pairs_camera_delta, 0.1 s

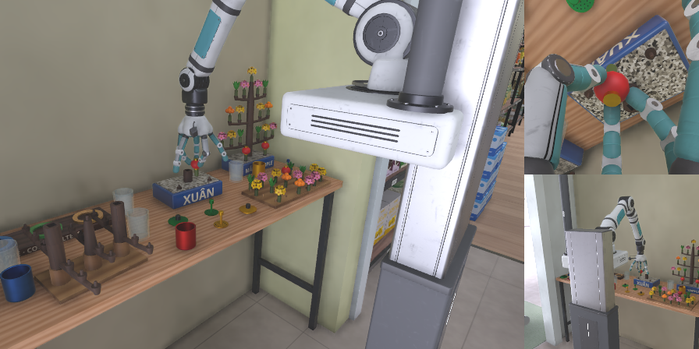R -210 -42 1099, -4 94 35, -69 -28 67, 27, tips 0 -21 146, 89 -29 145, 13 18 146, -12 18 146, -93 -30 144. Base. Camera 500, 5 -94 -34

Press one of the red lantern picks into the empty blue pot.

position x=-40 y=+9 z=-4 rotation rx=-0.1 ry=-0.7 rz=+0.2 grip=-15 thumb thumb_x=+0 thumb_y=+29 thumb_z=-20 index index_x=-1 index_y=+0 index_z=+0 middle middle_x=-17 middle_y=-23 middle_z=-18 ring ring_x=+16 ring_y=-23 ring_z=-18 little little_x=+1 little_y=+1 little_z=+1 | base forward=+0 left=+0 turn_left=+0.0
